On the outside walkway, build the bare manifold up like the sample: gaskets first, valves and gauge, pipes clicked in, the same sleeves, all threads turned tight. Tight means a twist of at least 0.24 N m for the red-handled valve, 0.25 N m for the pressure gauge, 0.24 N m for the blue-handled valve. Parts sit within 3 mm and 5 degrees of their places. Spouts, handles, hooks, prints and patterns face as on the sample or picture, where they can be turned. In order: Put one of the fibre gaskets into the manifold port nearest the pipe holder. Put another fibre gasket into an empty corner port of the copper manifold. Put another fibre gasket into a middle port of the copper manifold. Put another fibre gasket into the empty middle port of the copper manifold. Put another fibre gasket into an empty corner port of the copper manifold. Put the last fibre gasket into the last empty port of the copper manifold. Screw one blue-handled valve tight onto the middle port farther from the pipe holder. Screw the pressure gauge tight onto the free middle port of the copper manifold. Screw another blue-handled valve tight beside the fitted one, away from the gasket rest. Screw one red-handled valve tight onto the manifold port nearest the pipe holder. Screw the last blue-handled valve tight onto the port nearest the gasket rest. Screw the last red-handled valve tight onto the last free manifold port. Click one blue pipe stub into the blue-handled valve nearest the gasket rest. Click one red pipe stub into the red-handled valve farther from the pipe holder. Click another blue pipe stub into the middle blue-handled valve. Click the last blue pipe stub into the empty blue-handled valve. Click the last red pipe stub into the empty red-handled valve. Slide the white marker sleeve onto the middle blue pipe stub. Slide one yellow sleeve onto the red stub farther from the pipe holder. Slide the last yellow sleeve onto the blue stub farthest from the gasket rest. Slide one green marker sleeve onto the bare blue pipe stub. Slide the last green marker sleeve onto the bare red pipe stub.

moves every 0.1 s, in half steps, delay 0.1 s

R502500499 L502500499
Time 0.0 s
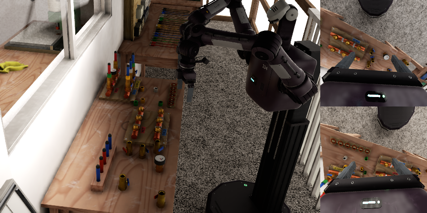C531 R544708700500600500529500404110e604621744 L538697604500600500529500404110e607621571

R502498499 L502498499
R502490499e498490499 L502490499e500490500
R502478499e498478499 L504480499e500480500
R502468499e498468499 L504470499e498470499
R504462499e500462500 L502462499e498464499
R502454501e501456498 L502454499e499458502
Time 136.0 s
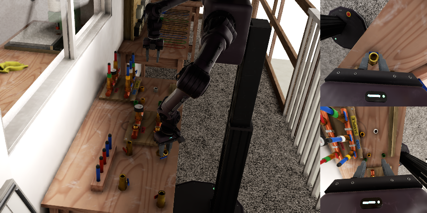C531 R502714728500600500600500490046e557622770 L520760579498600505415501448026e532638521

L481494516444500468500e385560645
L487492519444498468500e400548666
L489492520448500471500e419530671
L489492520455500474500e443516665
L491498516463498478500e468510649
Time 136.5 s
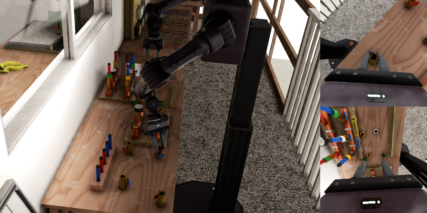C531 R502714728500600500600500490046e557622770 L516758583526586457414500448026e503650559

L493506512471498484500e485510633
L495516509484500491500e498508591
L497522503e504510547
L501516498
hold
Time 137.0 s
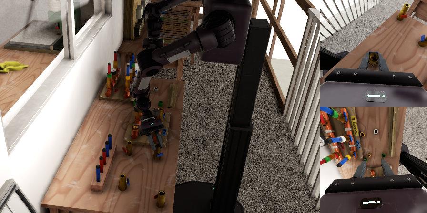C531 R502714729500600500600500490046e557622770 L514761586537571440415500448026e499652588

hold
L502504499500500500520
hold
hold
hold
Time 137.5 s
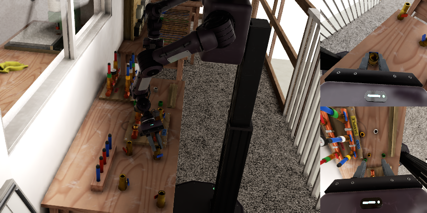C531 R502714729500600500600500490046e557622770 L514761586537570440415500448026e499653588

hold
hold
L501500498501500502500
L501502498516502510500
L501504498536506520500
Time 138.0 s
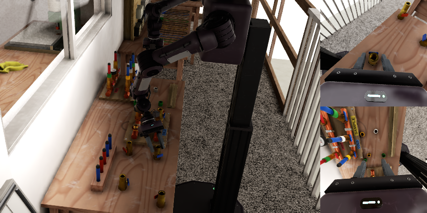C531 R502714729500600500600500490046e557622770 L514762586537571440415500448046e499653588

L500504500549510526500
L499504502553516527500e517462358
L501504504553522525500e550482346
L500506506552526522500e573490350
L499506504547528519500e579488374
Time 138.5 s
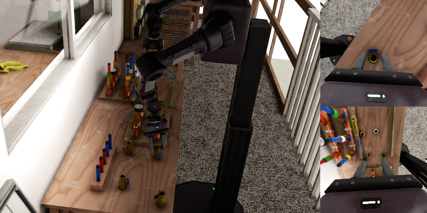C531 R502714728500600500600500490046e557622770 L513763587513595473409501459046e502643554

L499504502538526514500e571486405
L499502502525518509500
hold
hold
hold
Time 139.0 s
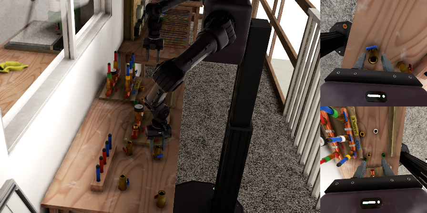C531 R502714728500600500600500490046e557622770 L513763587500600500403500476046e516640533

hold
hold
L505502497
hold
L502502499
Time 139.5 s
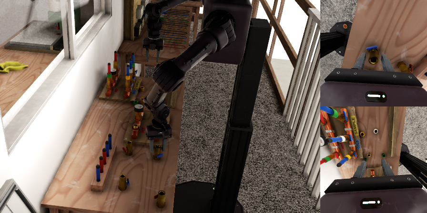C531 R502714728500600500600500490046e557622770 L513763587500600500403500476046e516640533

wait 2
L502500501500502500500
L501500502500502500460
L501500502500500500460
L502500501500500500460
hold
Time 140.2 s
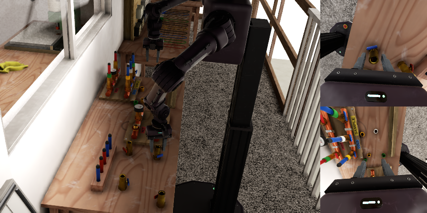C531 R502714728500600500600500490046e557622770 L513763588500600500403500477046e516640534

L502500499500500500460
hold
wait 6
L500500500
hold
hold
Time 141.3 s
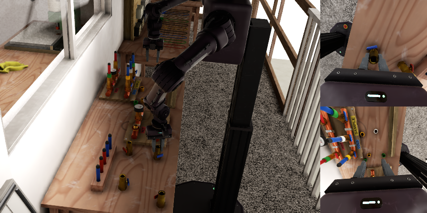C531 R502714728500600500600500490046e557622770 L513763588500600500403500477025e516640534

L500464506500492500500
L500428516500480500500
L500414537500468500500
L502418561500458500500
L501428581500450500500e460504541
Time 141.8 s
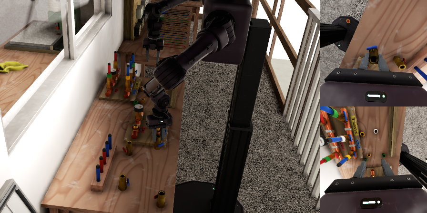C531 R502714728500600500600500490046e557622770 L513749593500600500408500460025e517636531

L502440592500446500500e446510562
L501452598500442500500e444518576
L503464598500438500500e451524584
L503478582500440500500e463524575
L502488561500448500500e476520558
